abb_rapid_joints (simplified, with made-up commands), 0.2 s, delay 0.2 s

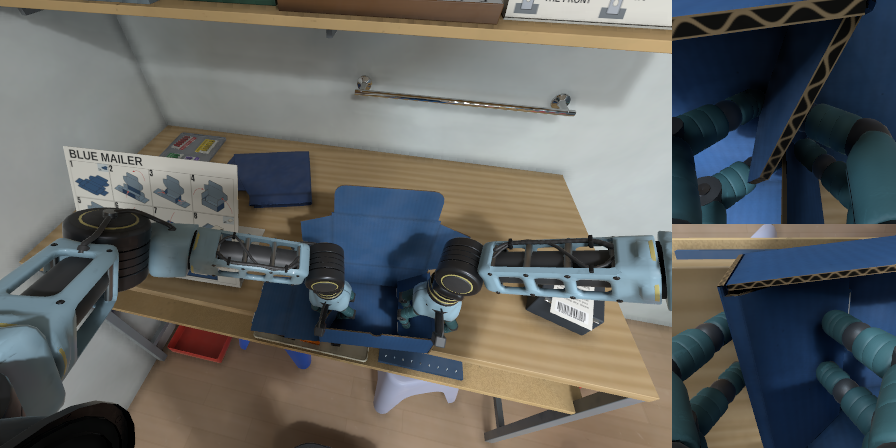R joints 94 27 -126 102 83 -51 -15, 427 -95 890, 5 6 -100, -4 100 6, 46, tips 19 -31 131, 19 30 131, -19 29 131, -19 -30 131. L joints 64 34 -100 101 53 -68 -13, 431 98 847, 17 -2 -99, 0 100 -2, 0, tips 19 -3 124, 19 -17 127, -19 -4 126, -19 14 130. Torso joints 797. Base. Camera 127 18 1495, 64 16 -75, 24 -97 0
T_ROB_R: MoveAbsJ [93.6,27.2,-126.5,102.1,82.8,-51.2,-15.1], v10, fine, tool0;
T_ROB_R: g_MoveTo 45.6;
T_ROB_R: Set_thumb [18.7,-31.5,131.5];
T_ROB_R: Set_index [18.6,30.3,131.1];
T_ROB_R: Set_middle [-18.6,29.2,130.9];
T_ROB_R: Set_ring [-18.6,-29.6,131.3];
T_ROB_L: MoveAbsJ [63.8,34.0,-99.8,100.7,52.9,-67.8,-13.5], v10, fine, tool0;
T_ROB_L: g_MoveTo 0.0;
T_ROB_L: Set_thumb [18.6,-3.2,124.5];
T_ROB_L: Set_index [18.6,-17.4,126.8];
T_ROB_L: Set_middle [-18.6,-3.9,125.6];
T_ROB_L: Set_ring [-18.6,14.2,130.1];
Set_torso [797.3];
Set_base [0.0,0.0,0.0];

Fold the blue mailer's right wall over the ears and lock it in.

T_ROB_R: MoveAbsJ [90.2,24.4,-125.9,99.0,79.9,-53.4,-12.9], v80, fine, tool0;
T_ROB_R: g_MoveTo 30.6;
T_ROB_R: Set_thumb [18.7,-27.2,130.4];
T_ROB_R: Set_index [18.6,27.4,130.9];
T_ROB_R: Set_middle [-18.6,27.6,131.0];
T_ROB_R: Set_ring [-18.6,-27.2,130.8];
T_ROB_L: MoveAbsJ [63.0,33.3,-100.7,99.6,51.4,-67.3,-13.1], v30, fine, tool0;
T_ROB_L: Set_thumb [19.4,-11.9,119.1];
T_ROB_L: Set_index [18.6,-9.7,126.6];
T_ROB_L: Set_middle [-18.6,-1.4,123.9];
T_ROB_L: Set_ring [-18.6,10.6,129.1];
Set_torso [798.2];
Set_base [-0.1,0.0,0.0];
